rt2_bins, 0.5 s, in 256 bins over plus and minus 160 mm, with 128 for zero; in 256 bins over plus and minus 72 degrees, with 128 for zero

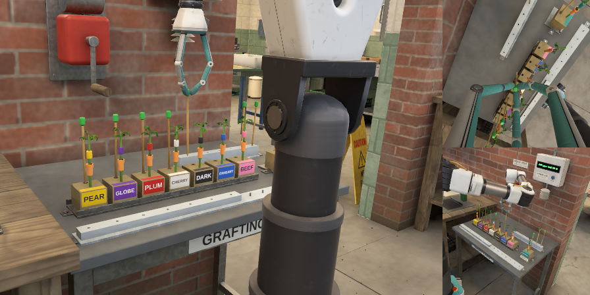R 543 -68 246, 0 0 -100, -99 -12 0, 7, tips 0 -11 199, 7 4 198, -9 6 198. Camera -446 414 401, 83 -49 -27, -50 -86 5

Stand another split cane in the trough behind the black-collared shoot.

0 106 127 123 128 128 128 255 128 128 128 129 128 128 129 128 128
